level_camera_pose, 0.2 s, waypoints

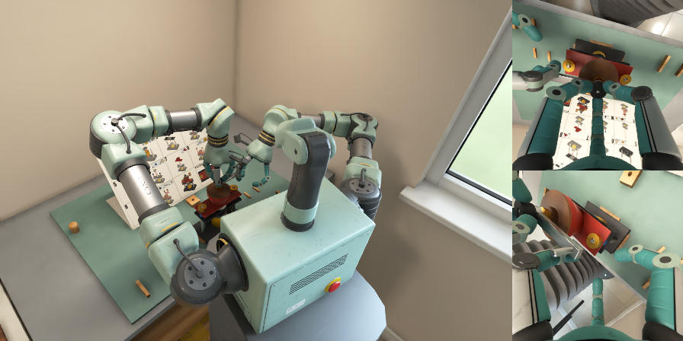R 13 803 846, -41 82 -40, 58 57 57, 55, tips 0 -36 137, 30 18 137, -31 18 137. L -71 744 783, 1 100 0, -2 0 -100, 18, tips 0 17 146, 15 -8 146, -14 -8 145. Base. Camera 986, 4 67 75, 100 -6 0
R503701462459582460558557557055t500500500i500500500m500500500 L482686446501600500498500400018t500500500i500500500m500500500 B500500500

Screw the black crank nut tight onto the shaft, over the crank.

R503701462459582460558557557056t500499500 L483686446501600500500500400004t500495498i496504498m504503498
